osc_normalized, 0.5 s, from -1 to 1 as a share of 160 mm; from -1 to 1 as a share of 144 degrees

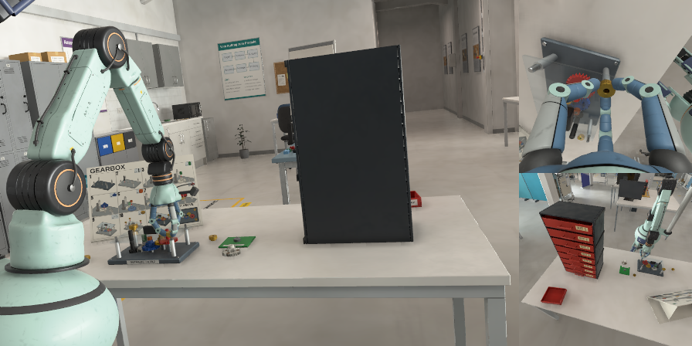R 375 131 94, 0 0 -100, -99 -17 0, 21, tips 0 -18 145, 16 9 145, -16 9 145. Base. Camera -524 -1008 472, 75 64 -16, 63 -77 -12

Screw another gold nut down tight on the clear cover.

[0.000, 0.000, -0.003, 0.000, 0.003, -0.262, 0.91, 0.000, 0.000, 0.000, 0.000, 0.000, 0.000, 0.000, 0.000, 0.000, 0.000, 0.000, 0.000]
